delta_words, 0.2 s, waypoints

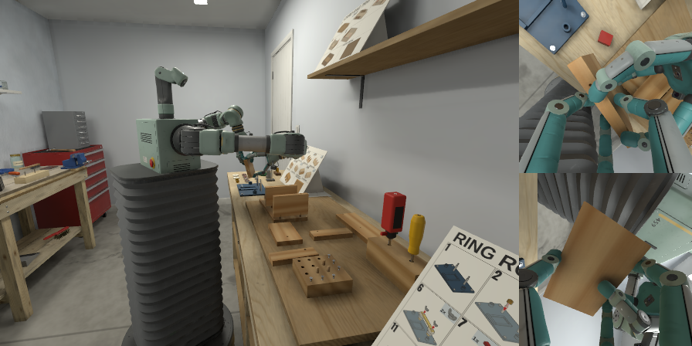R -50 229 1250, -96 26 7, -26 -97 2, 95, tips 0 -74 145, 40 26 147, -36 25 146. L -65 227 1253, 25 97 -4, 96 -25 -7, 28, tips 0 22 146, 19 -11 146, -19 -11 147. Base. Camera 462, 0 22 97, 100 1 0

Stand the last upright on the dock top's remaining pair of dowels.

R right 0 tipaway 0 close 15t500532503i497480497m502482497 L right 0 close 6t500501500i496503500m504503500 B500500500
